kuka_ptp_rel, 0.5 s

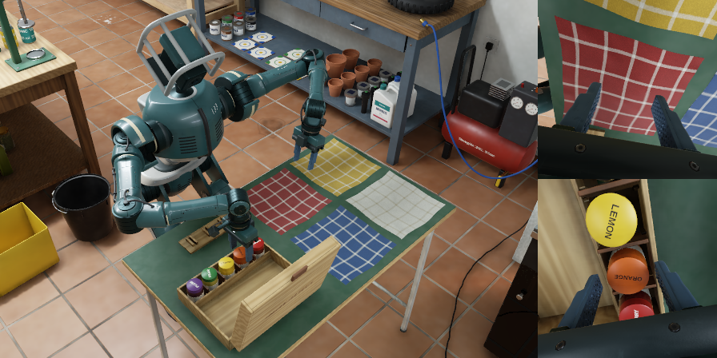R joints 89 36 -86 94 -90 93 -32, 487 -146 81, -1 1 -100, -100 -1 1, 62. L joints 129 75 -123 127 -72 78 -42, 346 265 121, 0 -21 -98, 100 0 0, 60. Torso joints 265. Base. Camera 1367 -840 1333, -56 51 -65, 68 73 0

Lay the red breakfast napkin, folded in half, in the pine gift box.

R: PTP_REL {A1 3.30, A2 -1.84, A3 3.06, A4 2.82, A5 4.06, A6 3.09, A7 5.59}
R: GRIP(52.1)
